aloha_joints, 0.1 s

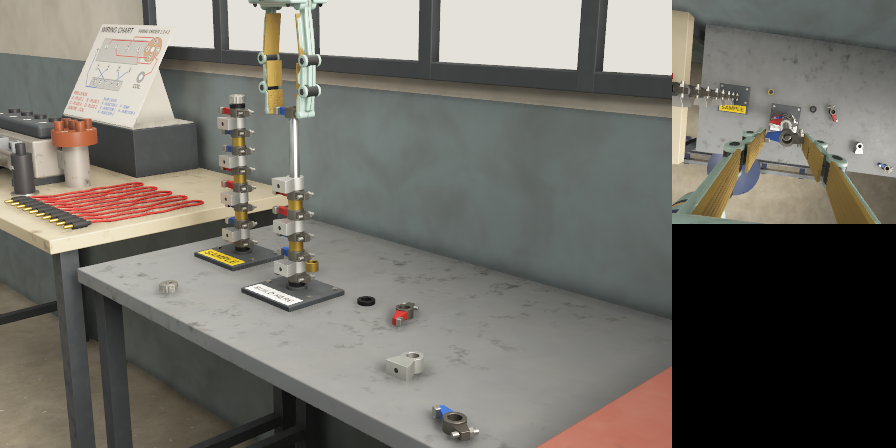R joints 34 30 109 0 41 146, 612 -400 1067, 0 0 -100, -1 -100 0, 72. Torso joints 162. Camera -299 -1497 1227, 66 71 -26, 73 -68 -1
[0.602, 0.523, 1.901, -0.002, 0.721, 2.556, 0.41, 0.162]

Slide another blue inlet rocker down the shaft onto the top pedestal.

[0.601, 0.544, 1.916, -0.003, 0.683, 2.556, 0.35, 0.162]
